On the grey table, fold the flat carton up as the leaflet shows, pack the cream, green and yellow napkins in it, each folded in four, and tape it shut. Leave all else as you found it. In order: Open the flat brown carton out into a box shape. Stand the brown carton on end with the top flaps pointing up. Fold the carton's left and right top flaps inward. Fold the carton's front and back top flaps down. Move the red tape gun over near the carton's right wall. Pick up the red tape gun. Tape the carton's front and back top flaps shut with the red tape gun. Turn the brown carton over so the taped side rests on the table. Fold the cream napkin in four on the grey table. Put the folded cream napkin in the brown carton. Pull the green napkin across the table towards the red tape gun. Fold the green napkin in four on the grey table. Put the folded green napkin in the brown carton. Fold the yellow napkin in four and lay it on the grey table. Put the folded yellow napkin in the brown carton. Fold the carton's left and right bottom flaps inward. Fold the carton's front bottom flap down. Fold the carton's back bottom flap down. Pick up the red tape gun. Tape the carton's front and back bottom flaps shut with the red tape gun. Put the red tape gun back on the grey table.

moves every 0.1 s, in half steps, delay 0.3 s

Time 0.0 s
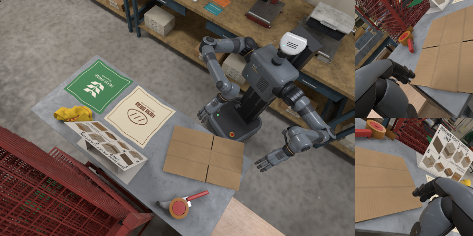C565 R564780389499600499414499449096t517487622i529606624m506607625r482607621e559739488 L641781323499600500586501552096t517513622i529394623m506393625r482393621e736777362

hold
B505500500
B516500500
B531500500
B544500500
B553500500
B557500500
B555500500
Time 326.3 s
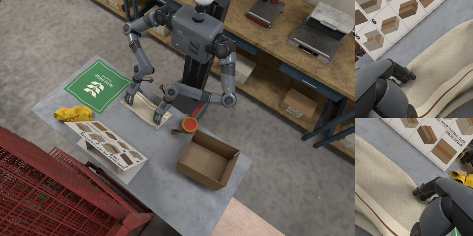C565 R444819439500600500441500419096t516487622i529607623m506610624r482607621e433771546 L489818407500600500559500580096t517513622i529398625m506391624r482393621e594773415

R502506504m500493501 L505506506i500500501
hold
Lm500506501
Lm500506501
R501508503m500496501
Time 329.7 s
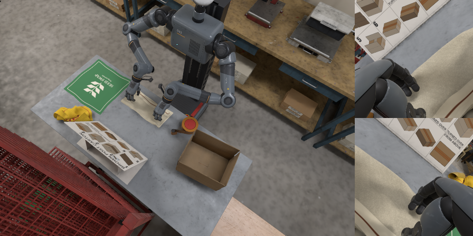C565 R444815438501600501441502420034t517521623i526570625m506572624r485572621e433770545 L487814406501600502559498580032t517477623i526429625m506428625r485428621e592773414

R499500497501500498500t500499500i500502500 L495500497
R499500497 L495500497
R498500496 L495502497
L496502495
R499506497 L498506496
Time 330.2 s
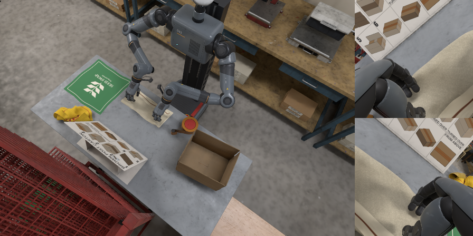C565 R444815437501600502441502419029t517524623i526569625m506570624r485570621e433770544 L486814405501600502559498581029t517475623i526430625m506430624r485430621e591773414

R501512498 L500512500
R502514501 L501514503
R502512501 L500512500
R500510500 L500508500
L500506500
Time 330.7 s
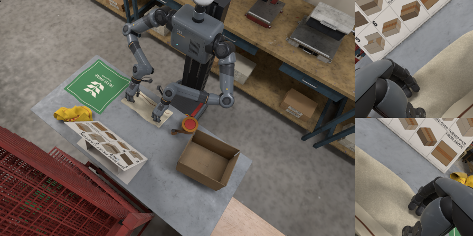C565 R444817436502600502441503420030t517524623i526570625m506570624r485570621e433771543 L485816404501600502559498581030t517476623i526430625m506430624r485430621e590773414

R500502500
R500502500
hold
hold
L500502500
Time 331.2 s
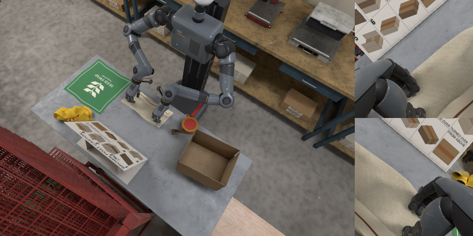C565 R444818436501600502441502420030t517524623i526570624m506570624r485570621e434771544 L485818404501600501559498581030t517476623i526430625m506430624r485430621e590774414

R500504500 L500504500
hold
Rm500501501 L500504500501500498500
hold
L500506500i500499500
R500506500i500501501
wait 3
R499506502t500495500i501507500m500507500r500505500 Lt500506500i501493500m500495500r499494500
R501506503t500489501i501515500m500515500r499511500 L503504502t500512500i501486500m500489500r499489500
R502506504500500500500t500485500i502522499m500522499r499515500 L504504505500500500500t500516500i502478500m500481500r499484500
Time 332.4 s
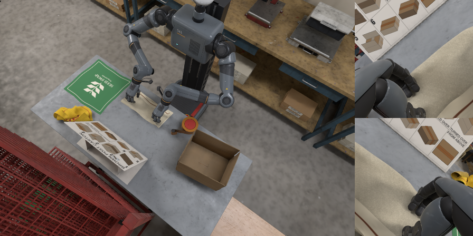C565 R444818436501600501441502420030t517524623i526569625m506569625r485570621e434771544 L485818404501600501559498581030t517476623i526430624m506430624r485430621e590774415

R502504504t500483500i503527498m500526498r498517500 L502506504t500518500i503473499m500476499r498483500
R501504503t500482500i503529496m500528497r498517500 L503506502t500518500i503471496m500473498r498483500
R501504503t500483500i502518498m500527497r499516500 L503506502t500517499i503474494m500474497r499485500
R501504503500500500500i500503501m500519497 L503504502t500514499i501492499m500479498
R502504501i499494502 L502504504500500500500t500507499i499506503
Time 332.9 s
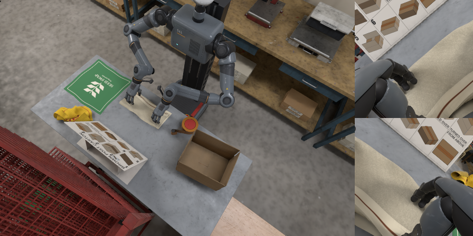C565 R444819437501600501441501419080t517503624i529600623m506599623r483591622e434772545 L486818405501600501559499581078t517497624i528400623m506405623r483408622e591774415

R503502502i499493502m500498501 L504502505t500501500i499511504m500496500
R504502505500500500500i499494502m500488504 L504502505t500497501i499508503m500502501
R504504505i499495502m500486504 L504504505500500500500i499506502m500510503
R502504504500500500500i499495502m500489503 L504504505t500493502i499508502m500509503r500503500
R504506505i500495501m500491502 L504504505t500484503i499513503m500510503
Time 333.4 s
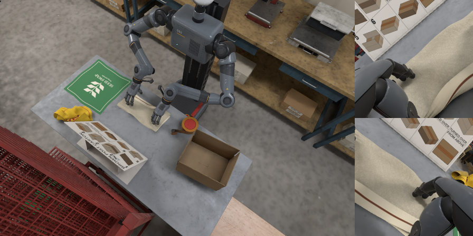C565 R445819438501600500441501419096t517492623i529604624m506615621r483601622e434772545 L487818406500600501559499581096t517510623i529396623m506385622r483399621e592775415

R504506505m500492501 L505506503t501475503i499517502m500511502
R504508505501500498500m500493501 L507508505501500498500t501479502m500510502r500502500
R504506505m500494501 L505508506501500498500t500490501i500508501m500507501r500502500
R504506505i500501500m500494501 L505510503t500499500i500502500m500503500r500503500
R502506504501500498500i500502499 L503508502t500506499i500498499m500500499
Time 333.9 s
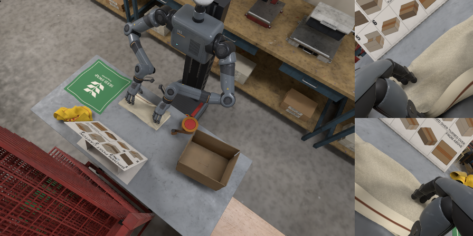C565 R445819439499600499441499419092t517492623i528598625m506602624r483601622e435772547 L488818407499600500559501581068t517489627i527411626m506399625r483402621e593775416

R502506504i500503499 L505508503498500499500t500510499i501496499m500498500
R502506504 L505506506t500511498m500498500r500502500
R504506505503500499500 L505506506t500510498i500497499
R504506505 L504504505t500507498i500498499
R504506505501500498500m500497501 L505504503500500500500t500506499i500498500m500501500
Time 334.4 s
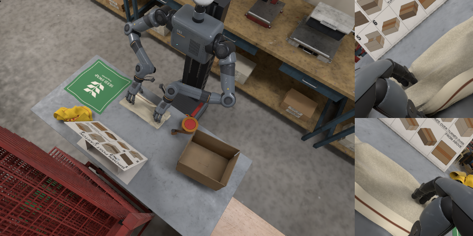C565 R446819439499600498441498419092t517492624i528600625m506600624r483601622e435772548 L488818408499600499559501581074t517494626i528409626m506398625r483405621e594775416

Lr500501500
Lt500507499i501493500m500502500r499493500
Lm500503500
Li501494499
Lm500503500
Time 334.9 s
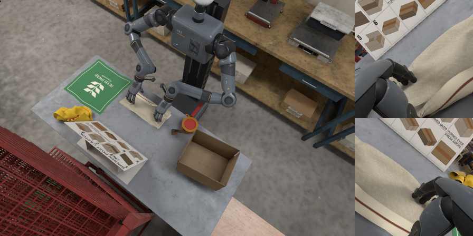C565 R446819440498600498441497419092t517492624i529601625m506601625r483601622e435772548 L489818409499600498559502581086t517503624i528405625m506397625r483405622e595775417

Li500499500
Rm500497500
hold
R502502501 L500498500502500501500
R502494501m500498501 L502488501498500506500
R502482501 L503476502496502512500
R500464500m500501500 L506466502494502520500m500499500
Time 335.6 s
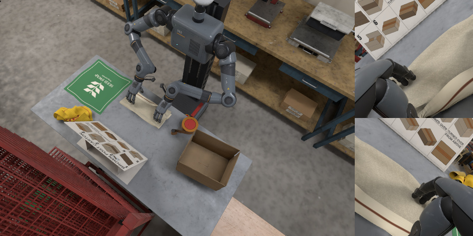C565 R446819440499600498441498419092t517492623i529601625m506600624r483601622e435772548 L489818409499600498559502581092t517507624i529399625m506399624r483399621e595775417

R494456501 L508470498493502524500
R485460504m500502499 L507480493495502525500
R473466508503500499500 L505490489496502524500
R466472511m500501500 L504496488498504520500
R460476512501500498500 L504498488498504518500
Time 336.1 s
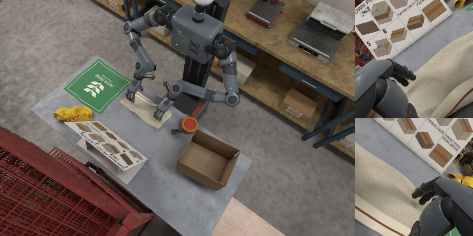C565 R446811441499600499441499419092t517492623i529601625m506600625r483601622e433769549 L490812409483598494559515580091t517507624i529399625m506399624r483399621e604774419

R459478513 L502498487497502515500
R459478513 L501500491497502515500
R459480513503500499500e488468518 L500500493498502513500
R458480515e488466518 L499502494498500511500
R458480515e491468520 L495504497497500505500
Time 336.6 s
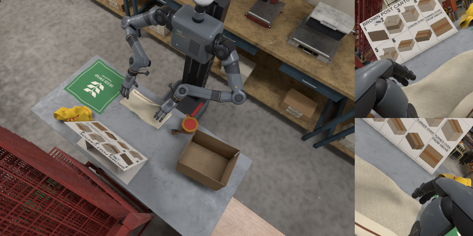C565 R436804444500600500441500419092t517492623i529601625m506601625r483601622e430762553 L490810406466594492557527577091t517507624i529399625m506399624r483399621e612774423

R460482516 L493506500496500502500
R459484518 L493508503496500502500
R459484518 L493508503496500502500e496504502
R459484518 L493508503498500503500
R459486518 L491506503498500503500
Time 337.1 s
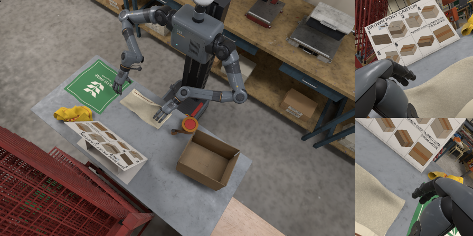C565 R425799448501600501441501419092t517492623i529601625m506601625r483601622e427754559 L489811405460591489556533576091t517507624i529399625m506399624r483399621e613775425

R459488518 L492506504496500502500
R458486519 L491502506
R456486518 L489502509
R457486517 L485500511
R459486518 L483500515
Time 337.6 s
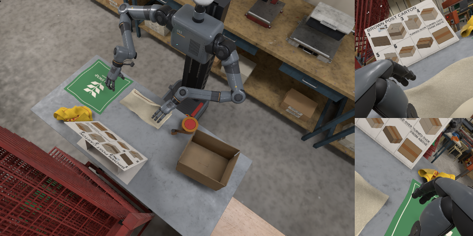C565 R413795452501600501441501419092t517492623i529601625m506601625r483601622e427746564 L487813406458590487555537575091t517507624i529399625m506399624r483399621e611777426

R459488518 L480500515
R459490518 L476500517
R457488517 L475500519
R456492518 L471500521e471512500
R456496518 L470500523500502500500e468510497
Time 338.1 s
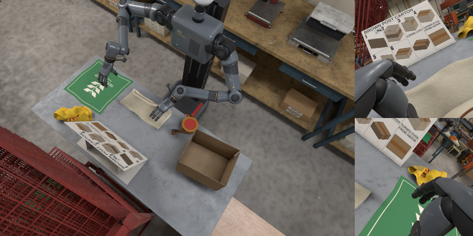C565 R402791457501600501441501419092t517492623i529601625m506601625r483601622e427740567 L482813409458590486555537575091t517507624i529399625m506399624r483399621e606781427

R458498519 L466498525500504500500e467512499
R459500518 L463500528500506500500e464512502
R464500517 L461500529500506500500e463510501
R467500516 L461500529500506500500
R470500516 L462500527500506500500
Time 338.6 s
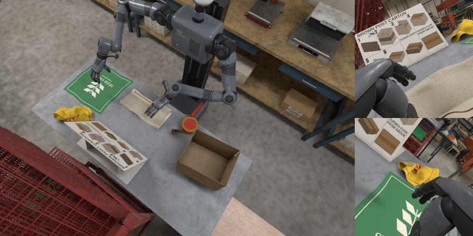C565 R390790462501600501441502419092t517492623i529601625m506601625r483601622e428736569 L474813415458590487557537574091t517507624i529399625m506399624r483399621e597784427

R475500515 L463500528502506501500
R477500516e503488507 L463500528
R480500515e503486507 L465498527499504502500
R485500511 L470500523499504502500
R490500508 L477500516500504500500
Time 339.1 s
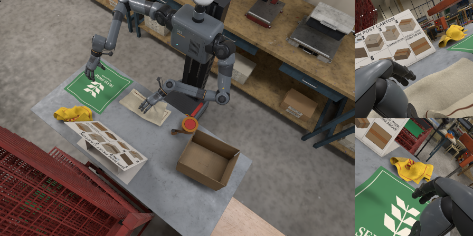C565 R382790466501600501441502419092t517492623i529601625m506601625r483601622e428734570 L463813423457590490560537571091t517507624i529399625m506399624r483399621e586787428

R495498504 L485498511
R496498502 L490500508
hold
R500500500 L499500502
hold
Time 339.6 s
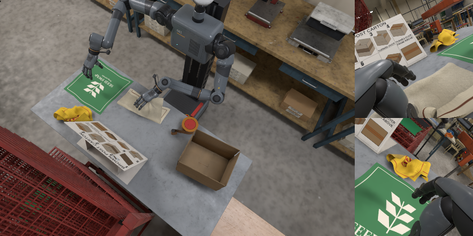C565 R379790469501600501441502419092t517492623i529601625m506601625r483601622e428732571 L456813428457590491562537569091t517507624i529399625m506399624r483399621e581788429

hold
hold
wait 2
R502498501
hold
hold
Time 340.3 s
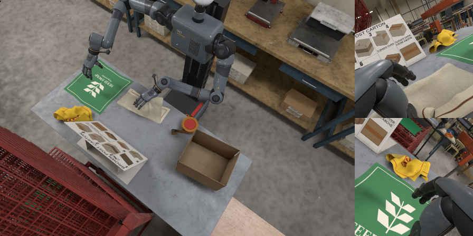C565 R378790469501600501441502419092t517492623i529601625m506601625r483601622e428732571 L456813428457590491562537569091t517507624i529399625m506399624r483399621e580788429

hold
L510492492t500495500i500504500m500505500r500503500e511492488
L520482485t500490500i499510500m500510500r501509500
L524464483t500488500i499511500m500512500r501511500
L523450484500502500500t500490499i499510499m500512500r501511500
L518456488497510493500t500489500i499510500m500512500r501511500
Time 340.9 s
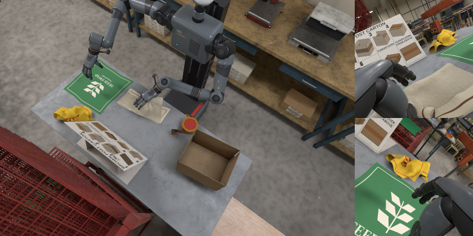C565 R379790469501600501441502419092t517492623i529601625m506601625r483601622e428732571 L457812427457590491562537569086t517504624i528402625m506402624r483401621e582786428

L517472493496516488500t500487500i499511500m500512500r501511500
L518480498497520483500t500498500i500501500m500499500r501506500
L522486503496524481500t500493500i500503500m500501500r500505500
L527488507495526479500t500501500i500503500m500503500e511456459
L532490510495526479500t500497500m500505500r500504500
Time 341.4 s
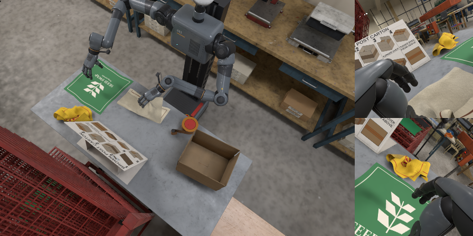C565 R379790469501600501441502419092t517492623i529601625m506601625r483601622e428732571 L463803424460591492568535564053t517488624i527418625m506419624r484418621e586782422

L531492512495526479500t500497500i500505500m500505500
L531494512496526481500t501491499i500505499m500502499
L531496512496526481500t500499500i500502500m500502500
L528496509497526483500t500496500i500504500m500502500
L523498506498530489500t499502500i500500501m500501500
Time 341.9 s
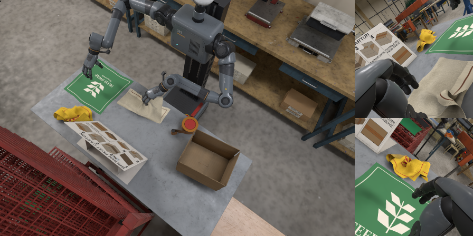C565 R379790469501600501441502419092t517492623i529601625m506601625r483601622e428732571 L471800427478598495588522542043t517483624i526423625m506424624r485424621e590770411

L519500504498532492500
L519500504500532493500t500502500i500499500
L519502504501532496500
L518502502501532496500
L518504502499532494500
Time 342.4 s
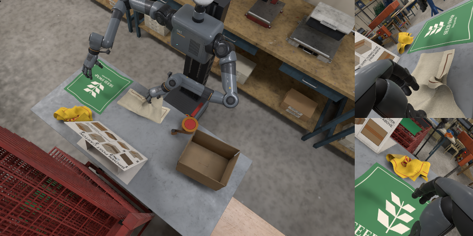C565 R379790469501600501441502419092t517492623i529601625m506601625r483601622e428732571 L478800429489599497598511516039t517481623i526425625m506426624r485424621e595760406

L518504502499532494500
L519504504501532496500
L517504504501532496500
L518506502500530493500
L519506504500532493500
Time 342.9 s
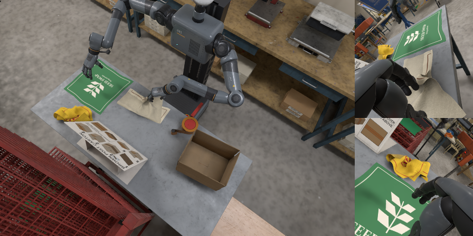C565 R379790469501600501441502419092t517492623i529601625m506601625r483601622e428732571 L484801430493600499599506486039t517481623i526426625m506425624r485424621e598750403

L518506502501532496500e495466489
L515506503501526496500
L513506502501520496500
L509504501499516497500
L506502502499512497500
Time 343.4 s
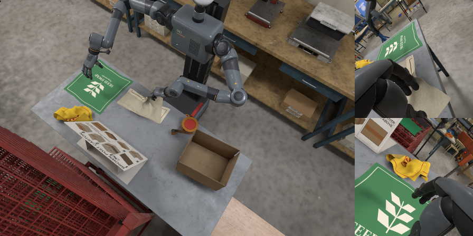C565 R379790469501600501441502419092t517492623i529601625m506601625r483601622e428732571 L489802431498600500591502458039t517481623i526426625m506425624r485424621e597742400

hold
hold
hold
L495508504500502500500
L486516510
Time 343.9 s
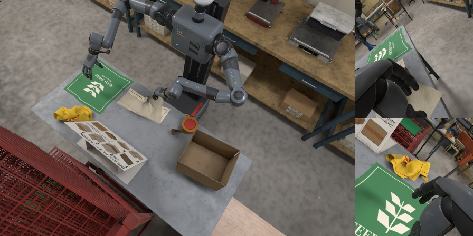C565 R379790469501600501441502419092t517492623i529601625m506601625r483601622e428732571 L490803431501600500585499448039t517481623i526426625m506425624r485424621e596741399

L480526515500506500500
L476532517500508500500
L477536516499510502500
L482538512499510502500
L493536507
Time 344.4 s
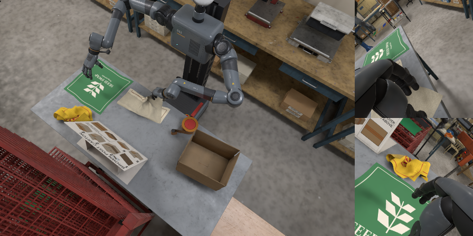C565 R379790469501600501441502419092t517492623i529601625m506601625r483601622e428732571 L487807434501600500584499445039t517481623i526426625m506425624r485424621e593743399

L499528502
L502522501
L500516500
L500508500
hold
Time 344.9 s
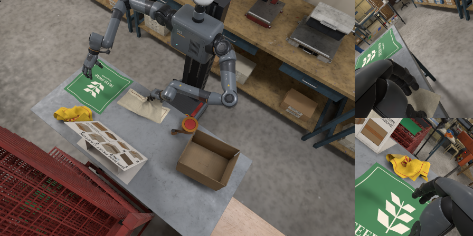C565 R379790469501600501441502419092t517492623i529601625m506601625r483601622e428732571 L484817436500600499581499441039t517481623i526426625m506425624r485424621e587750400

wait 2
L500500500
L500502500
L500506500
L500506500
L501508498i500499500
hold
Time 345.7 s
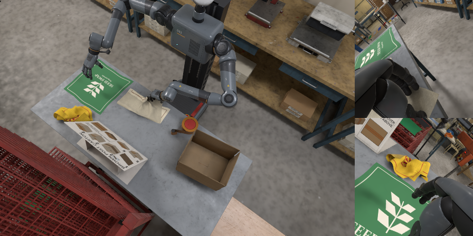C565 R379790469501600501441502419092t517492623i529601625m506601625r483601622e428732571 L484818436500600499581500441039t517481623i526426625m506425624r485424621e587750401

Li500498500
hold
Li500498500
Lt500495500i500504500m500504500r501506499
L502506501
Lr500506500
L501506498t500496500i500504500m500504500r500505500
Lt500496500i500504500r500504500
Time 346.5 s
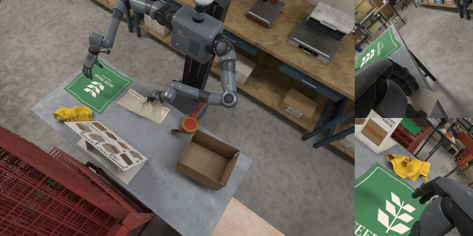C565 R379790469501600501441501419092t517492623i529601625m506601625r483601622e428732571 L484818436500600499581500441034t517479623i526428624m506428624r485429621e587751401

Lt500496500i500504500m500504500r500505500
Lt500495500i500504500m500504500r500505500
Lt500495500i500504500m500504500r500505500
Lt500495500i500504500m500504500r500505500
L502506501t500495500i500504500m500504500r500505500
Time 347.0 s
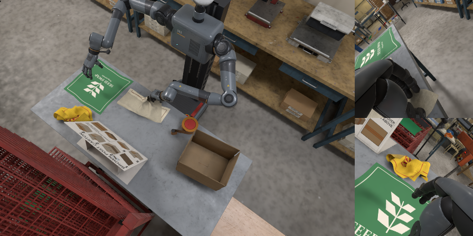C565 R379790469501600501441501419092t517492623i529601625m506601625r483601622e428732571 L484818436500600499581500441025t517475624i525433624m506434624r486436621e587751401

Lt500495499i500504500m500504500r500505500
Lt500494499i500504500m500504500r500505500
Lt501495500i500504500m500504500r500505500
Li500504500m500504500r500505500
Lt500496500i500504500m500504500r500505500
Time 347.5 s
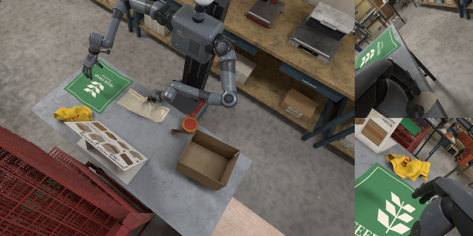C565 R379790469501600501441501419092t517492623i529601625m506601625r483601622e428732571 L484818436500600499581500441013t516469623i525438624m506440624r487443621e587751401

Lt500495500i500505500m500504500r500505500
Lt500495500i500505500m500504500r500505500
Lt500495500i500505500m500504500
Lt500494500i499505500m500504500
Lt501494500i499506500m500505501
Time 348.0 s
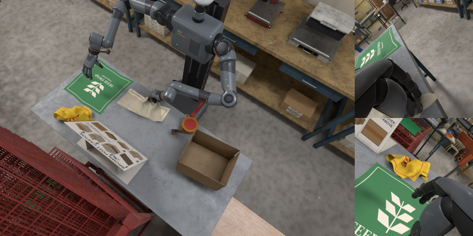C565 R379790469501600501441501419092t517492623i529601625m506601625r483601622e428732571 L484818436500600499581500441002t516463624i524444625m506446624r487451621e587751401

Lt501493500i499506499m500505500
Lt501492498m500503499
L503506499501500498500t502481493i499510496m500506497
Lt503471487i499515493m500509495
L501506498t504469486i499517492m500511494
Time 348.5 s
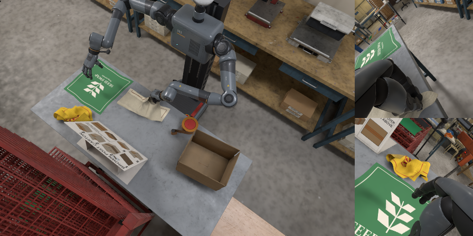C565 R379790469501600501441501419092t517492623i529601625m506601625r483601622e428732571 L484818436500600499581500441000t517461625i524450625m506449626r487453621e587751401

Lm500511495
hold
hold
L501508498
hold
L501506498
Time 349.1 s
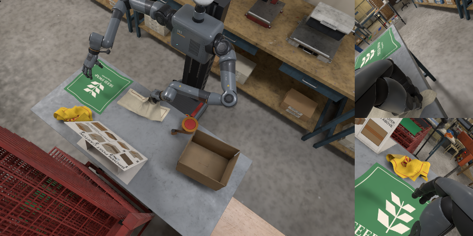C565 R379790469501600501441501419092t517492623i529601625m506601625r483601622e428732571 L484818436500600500581500441000t516459624i524451624m506449626r487453621e587751401

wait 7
L503492495500502500500
L504478491500504500500
L504458483500506500500
L505448475501508498500t505472487
L504446469500510500500
L502450462500512500500
